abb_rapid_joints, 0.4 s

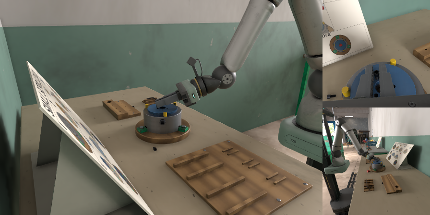R joints 30 22 6 132 2 -44 -3, 562 -245 106, 85 -40 -35, -43 -90 0, 9. Torso joints 452. Camera 905 367 348, -47 -82 -35, -86 50 -2
MoveAbsJ [30.3,21.8,5.8,132.3,1.6,-43.7,-2.9], vmax, fine, tool0;
g_MoveTo 8.7;
Set_torso [451.6];

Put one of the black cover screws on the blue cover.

MoveAbsJ [30.2,22.6,5.8,132.4,1.6,-44.6,-2.9], vmax, fine, tool0;
g_MoveTo 0.0;
